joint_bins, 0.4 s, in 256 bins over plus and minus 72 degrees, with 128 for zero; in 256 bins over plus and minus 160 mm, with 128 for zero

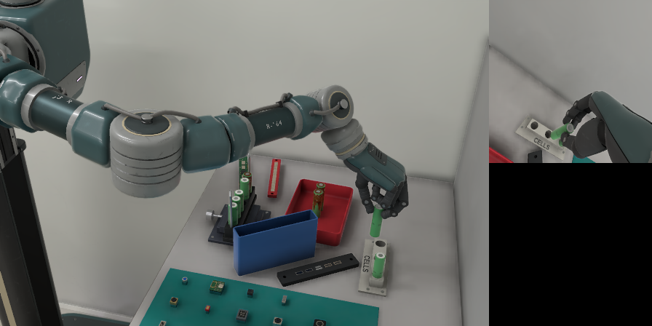R joints 85 23 -91 73 53 -64 61, 713 -41 937, 2 1 -100, 100 -4 2, 11, tips 15 34 124, 23 60 125, 6 60 125, -10 40 59, -21 40 53. Torso joints 685. Base. Camera 655 -917 1568, -18 83 -54, 98 21 0

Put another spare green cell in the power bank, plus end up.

134 137 132 163 127 107 145 0 128 128 128 127 127 128 128 128 128 127 129 127 128 129 127 129 128 128 128
